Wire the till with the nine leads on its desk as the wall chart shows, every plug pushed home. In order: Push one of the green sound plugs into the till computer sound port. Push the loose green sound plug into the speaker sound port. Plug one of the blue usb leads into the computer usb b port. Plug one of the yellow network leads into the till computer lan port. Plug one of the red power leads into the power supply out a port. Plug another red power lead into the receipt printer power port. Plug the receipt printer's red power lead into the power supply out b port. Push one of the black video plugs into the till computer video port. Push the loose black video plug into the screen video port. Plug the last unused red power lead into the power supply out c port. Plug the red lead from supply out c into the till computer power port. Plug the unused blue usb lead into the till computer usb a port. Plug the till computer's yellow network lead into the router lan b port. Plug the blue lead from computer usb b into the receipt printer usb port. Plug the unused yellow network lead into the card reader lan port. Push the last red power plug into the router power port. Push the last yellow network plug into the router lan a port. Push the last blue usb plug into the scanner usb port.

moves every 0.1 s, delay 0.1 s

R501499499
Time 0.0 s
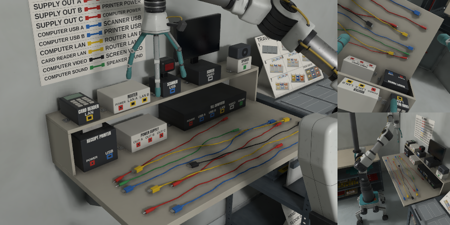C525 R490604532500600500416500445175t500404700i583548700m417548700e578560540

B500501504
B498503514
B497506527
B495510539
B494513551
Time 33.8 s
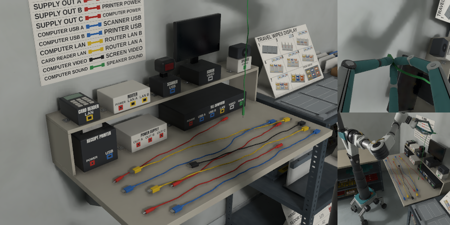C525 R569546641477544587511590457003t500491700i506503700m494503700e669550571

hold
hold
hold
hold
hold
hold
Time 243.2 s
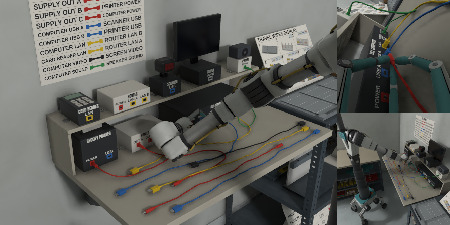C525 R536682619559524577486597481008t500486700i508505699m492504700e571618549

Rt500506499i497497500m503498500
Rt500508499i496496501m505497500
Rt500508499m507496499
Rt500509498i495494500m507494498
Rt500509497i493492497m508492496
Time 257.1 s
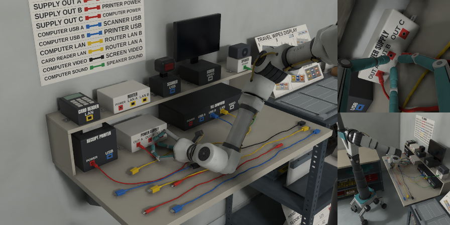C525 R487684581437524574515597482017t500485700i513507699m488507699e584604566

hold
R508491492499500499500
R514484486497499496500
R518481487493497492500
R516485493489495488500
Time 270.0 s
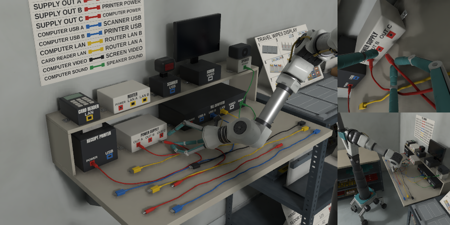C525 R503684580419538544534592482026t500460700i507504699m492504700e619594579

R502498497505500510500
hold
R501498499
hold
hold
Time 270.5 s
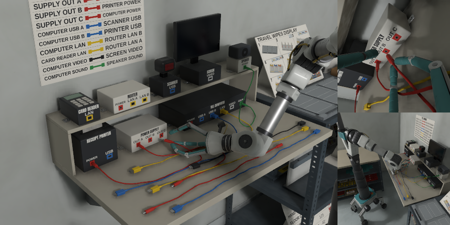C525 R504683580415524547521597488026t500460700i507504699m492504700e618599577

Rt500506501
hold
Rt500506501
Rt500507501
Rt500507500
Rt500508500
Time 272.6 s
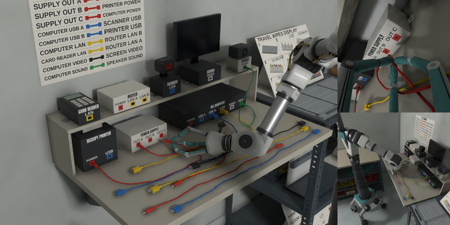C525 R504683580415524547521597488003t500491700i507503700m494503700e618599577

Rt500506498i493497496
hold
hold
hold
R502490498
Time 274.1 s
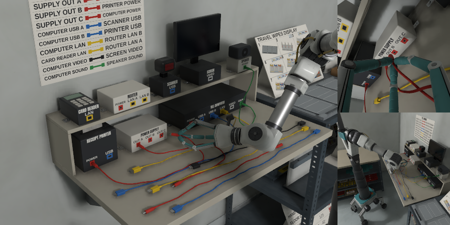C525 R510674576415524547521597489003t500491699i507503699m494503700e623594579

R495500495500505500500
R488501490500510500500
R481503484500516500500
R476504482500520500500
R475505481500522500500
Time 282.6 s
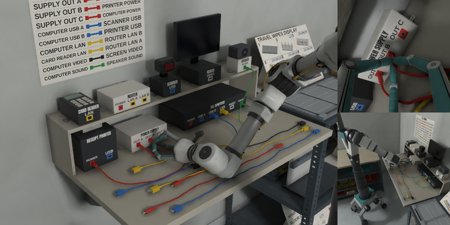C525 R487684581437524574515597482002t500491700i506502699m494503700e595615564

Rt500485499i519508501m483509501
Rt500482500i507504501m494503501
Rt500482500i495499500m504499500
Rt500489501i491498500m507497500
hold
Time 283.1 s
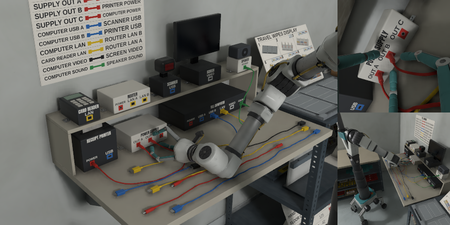C525 R487684581438524574515597482040t500461699i518508700m482510700e595615564

Rm503499500
Rt500501500
Ri499500500
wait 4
R500498500
hold
hold
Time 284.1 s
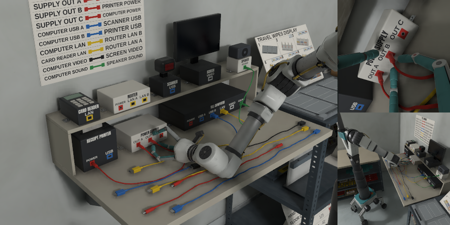C525 R487684581437524574515597482034t500462700i514507700m487508700e595615564

hold
R505489493
R512480486e507491508
R524473476499501499500e513490510
R536474470498503499500e517492510
R552478477495509496500e524493511
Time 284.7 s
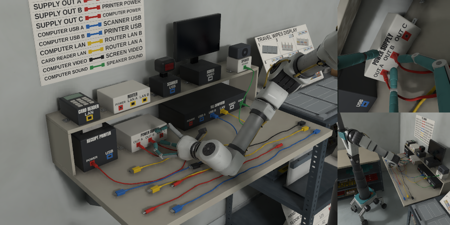C525 R491679577438524574515597481034t500462700i513507700m487508700e597612566

R565484490491515494500
R572488504487520492500
R575491512485522491500
R575493516484523492500
R575494518484524493500
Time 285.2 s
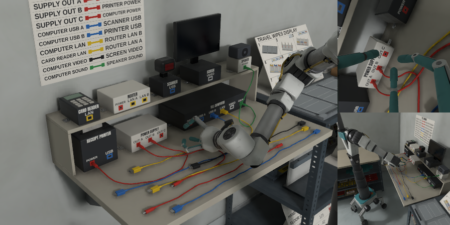C525 R519674574457541580518591463034t500462700i513507700m487508700e611608572

R574494520483524494500e540468516
R574494522482524495500
R573495524481525496500
R573495527481525497500
R572495530481525499500
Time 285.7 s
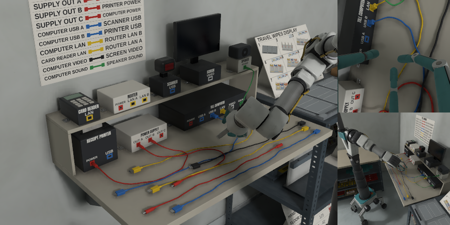C525 R554674583489565575507576435034t500462700i513507700m487508700e630594578

R571496533480525500500
R571497536480525502500
R570497538480525504500
R569498541480526506500
R568499544480526507500e542439480
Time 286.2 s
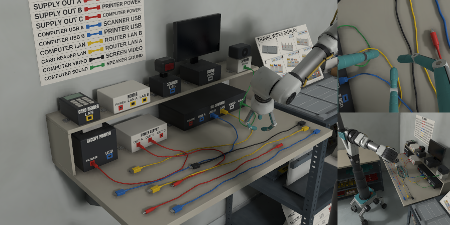C525 R587674597513585552478553418034t500462700i513507700m487508700e653564579

R567500547481526509500e537451478
R566501549482525511500
R565501550483525512500
R562501549484524513500
R553504542487521512500
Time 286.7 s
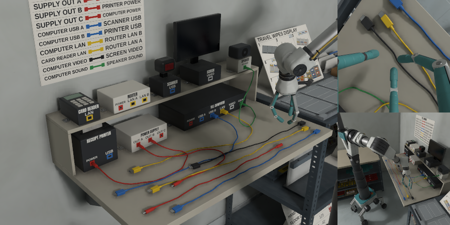C525 R618676615514597519441524423034t500462700i513507700m487508700e668543570

R542508533491517510500
R527515520494511506500
R514519510497506503500
R505514503
R502507499500501500500
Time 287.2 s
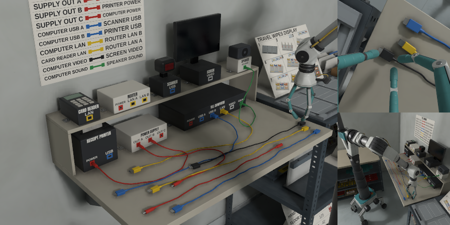C525 R634682629503600503422504437034t500462700i513507700m487508700e668544570

hold
hold
hold
hold
hold
R499498498
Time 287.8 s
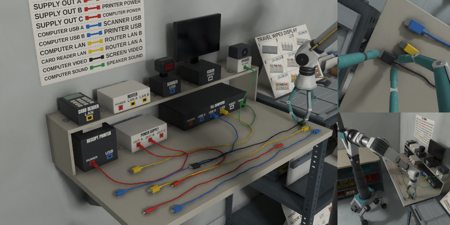C525 R635684629503600503422504438034t500462700i513507700m487508700e668544571

hold
hold
hold
R498503498500501500500
R496506499499502501500
R496509499
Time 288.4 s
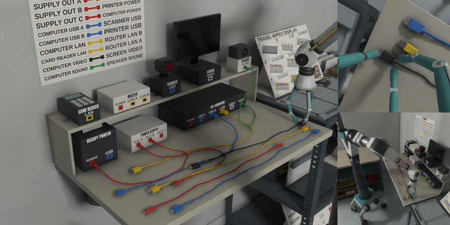C525 R634685629502600502421503438034t500462700i513507700m487508700e668545571

R498507499
R499506498
R500504498
R500503498
Rt500502500
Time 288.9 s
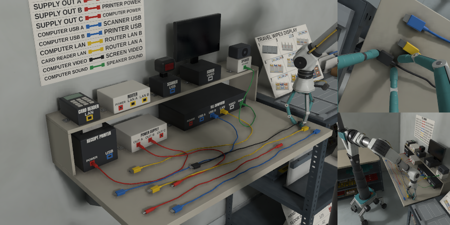C525 R633687629502600502421503439034t500461700i513507700m487508700e666547572

Rt500503500
Rt500505499
R499500498500500500500t500506499
Rt500505499
Rt500502500
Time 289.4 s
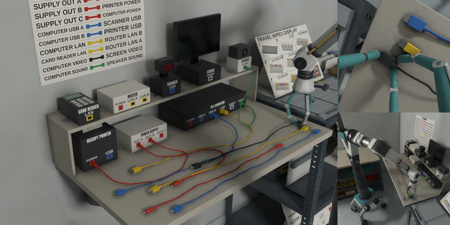C525 R633688629502600502421503439031t500465699i513507700m487508700e666547572

R500499498t500498501
Rt500494502
Rt500492502i494497500m506496500
Rt500492501
Rt500500499i491495499m510494499
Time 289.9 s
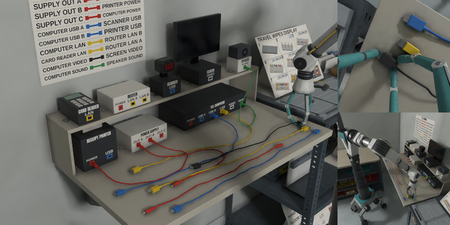C525 R633688629502600502421503439031t500459701i511506700m489506700e666547572

Rt500504499i491495499m510494499
Rt500506499i497498499m503498499
Rt500508499i501501500m499500500
Rt500509498i502502499m497502499
Rt500508498i502501500
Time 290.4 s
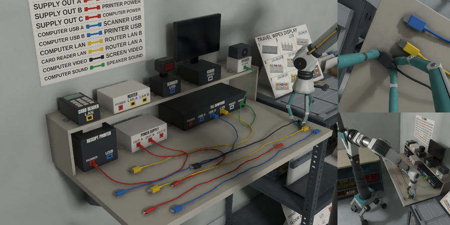C525 R633688629502600502421503439021t500463699i506504700m494503700e666547572

Rt500504499i502500500m498501500
Rt500498501m497501500
Rt500491502m499500500
hold
Rt500497500m501499500
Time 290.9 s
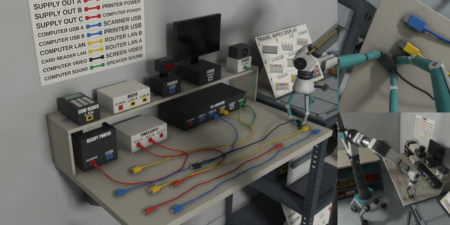C525 R633688629502600502421503439026t500461700i508504700m491505699e666547572

hold
Rt500502500i499500500
R500498498502500497500m501500500
R499498497505500493500
R497497495509500489500
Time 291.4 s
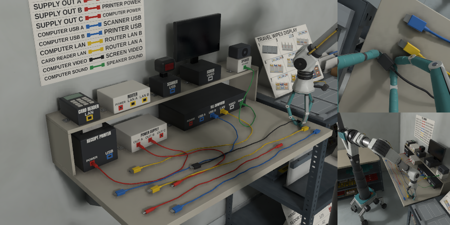C525 R634688629505600504421507439025t500462700i508504700m492505700e666547572

R495497495512500485500
R495497495514500483500
R495497495515500482500
R494498495515500482500
R495498496515500482500
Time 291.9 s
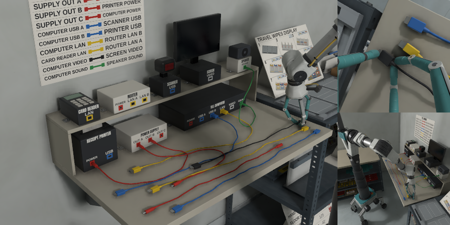C525 R633687628527594521426534443024t500462700i507504700m492505700e663549574

R495499496515500482500
R496499496515500482500
R496499496515500481500
R496499496515500481500
R496500496515500481500
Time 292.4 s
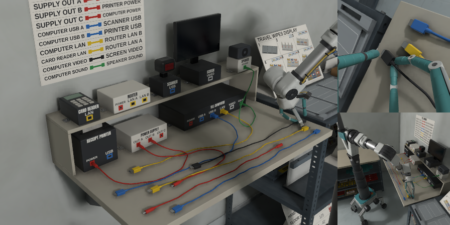C525 R633686628551576540440565454024t500462700i507504700m492505700e656561578

R497500496515500482500
R498501495515500481500
R498501496515500481500e471543500
R498501496515500481500e469544498
R497501497514500482500e469541496
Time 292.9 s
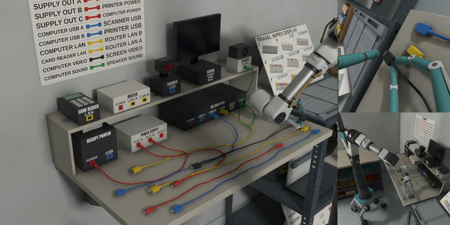C525 R633685628569548553462588471024t500462700i507504700m492505700e645579580

R498501497511500487500
R500500498506500493500
hold
hold
hold
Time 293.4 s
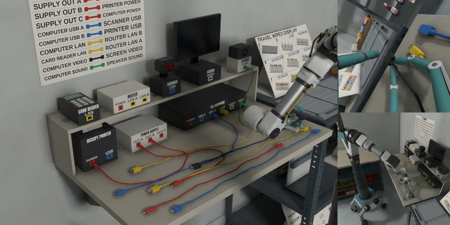C525 R633684628575531558475595481024t500462700i507504700m492505700e637590579

Ri501500500
hold
hold
R501498499i501501500
hold
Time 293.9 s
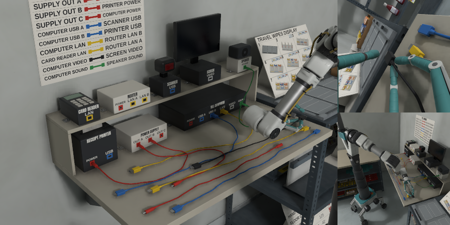C525 R633684628575531558475595481024t500462700i508504699m492505700e636590579

hold
hold
R499499497503500497500i499500500
R497499496505500494500
R497499496
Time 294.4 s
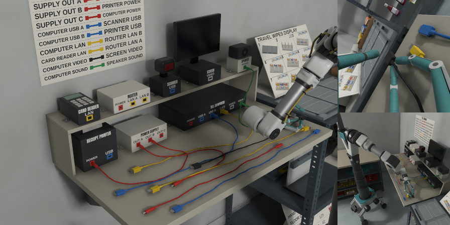C525 R633684628576529558477596483025t500462700i508505699m492505700e636591579

R498498497502500497500
hold
hold
hold
hold
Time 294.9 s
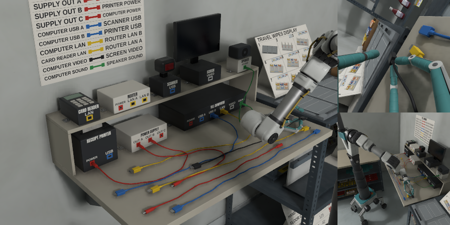C525 R632683628577524559480597485024t500462700i507505699m492505700e634594578

hold
Rt500504500
Rt500506501
Rt500506501
Rt500506501
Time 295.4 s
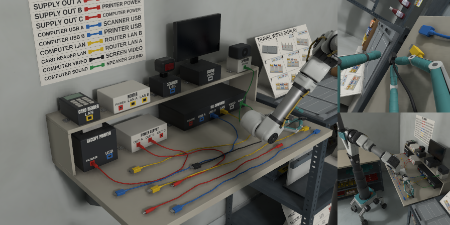C525 R632683628577524559480597485021t500468701i507505699m492505700e634594578

Rt500507500
Rt500508500
Rt500508500
Rt500508500
Rt500509499
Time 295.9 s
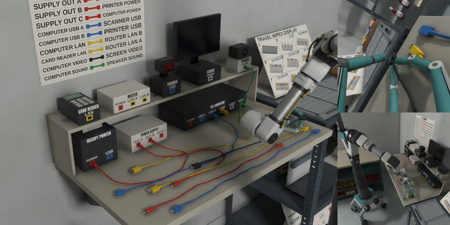C525 R632683628577525559480597485013t500480701i507505699m492505700e634594578

Rt500509499
hold
hold
hold
Rt500503500i498498500m502498500
hold
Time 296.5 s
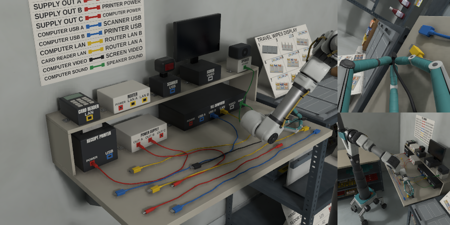C525 R632683628577525559480597485006t500489700i507505699m492505700e634594578

Rt500502500m502499500
Rt500502499i498498499m503498499
Rt500503499i496497499m504498499
Rt500504498m505497498
Ri494496498m506496498
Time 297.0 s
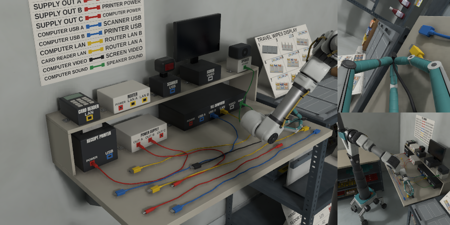C525 R632683628577525559480597485004t500491700i507504700m493504700e634594578

Rt500504498m506496497
Rt500505498i493495497m507495497
hold
hold
R499490498
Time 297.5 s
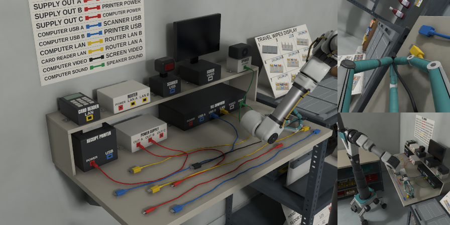C525 R632683628577525559480597485003t500491699i506503700m494503700e634594578

R497483496
R493478492
R488479488
R486483487
R488487488e493497502
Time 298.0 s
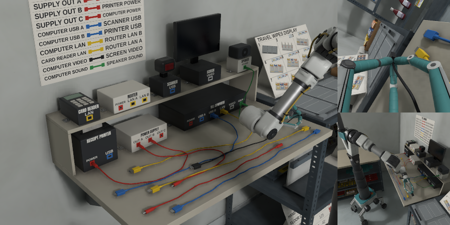C525 R629677625577525559480597485003t500491699i506503700m494503700e635591579

R494492492
hold
R500498498
hold
hold
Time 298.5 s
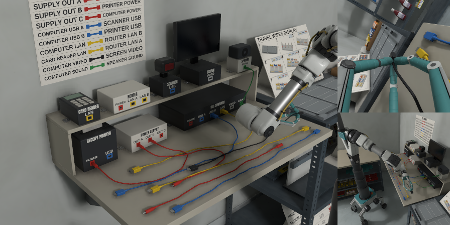C525 R626675623577525559480597485003t500491699i506503700m494503700e634590579

R498499498501495500500
R497499497501490500500
R496500496500484500500
R495500496500480500500
R494500496500477500500
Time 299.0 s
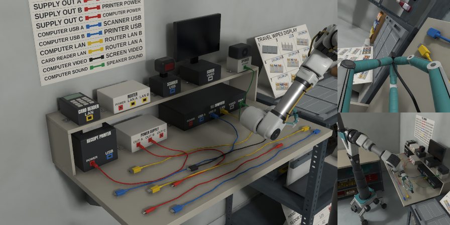C525 R624675623569524569482597483003t500491699i506503700m494503700e635589579

R494500496501476500500
R494500496501477500500
R495501496500477500500
R494501497500477500500
R495500498500476500500
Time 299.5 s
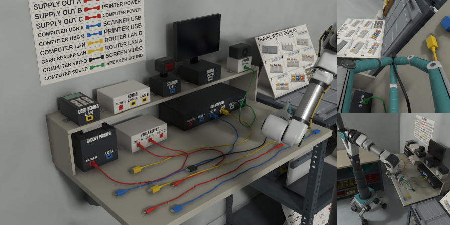C525 R619676623540524588489597479003t500491699i506503700m494503700e641586579

R495500498501476500500
R495500498501476500500
R494500499501476500500
R493500500500476500500
R493500500500477500500
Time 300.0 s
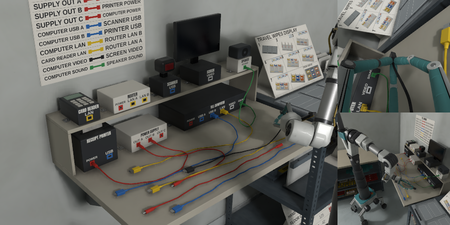C525 R614676624507523597498597477003t500491699i506503700m494503700e648582578

R491500501500477500500
R490500503500476500500
R488500504500476500500
R488500505500476500500
R486500505500476500500
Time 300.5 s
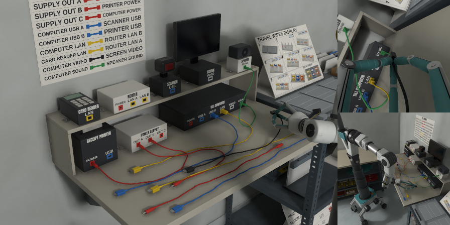C525 R607677625469523592507597478003t500491699i506503700m494503700e653575578

R486500506500476500500
R485500508500477500500
R478500516500478500500
R471499526500481500500
R465499535500487500500
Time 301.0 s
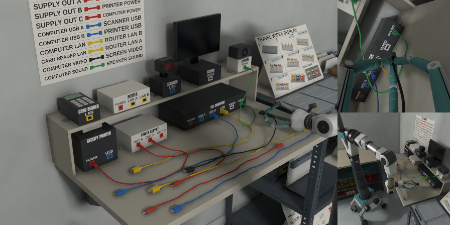C525 R598678629442522578513597482003t500491699i506503700m494503700e654573578

R464501538
R468505534
R474508528
R480511522
R484511517e483518502
